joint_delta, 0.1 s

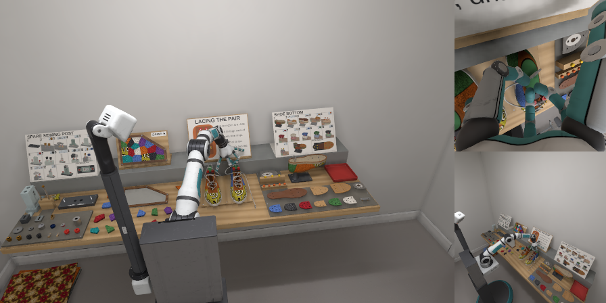R joints 15 54 58 -25 66 150, 728 -277 136, -4 -39 -92, -90 -39 20, 13, tips 0 -14 132, 112 -37 129, 8 11 133, -9 12 132, -113 -36 129. Torso joints 693. Base. Camera -838 -131 1203, 85 -6 -53, -10 -99 -5

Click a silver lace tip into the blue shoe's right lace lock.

R501505494498503499501t500500499i500500500m500500501r500500500l500500500 B500500500
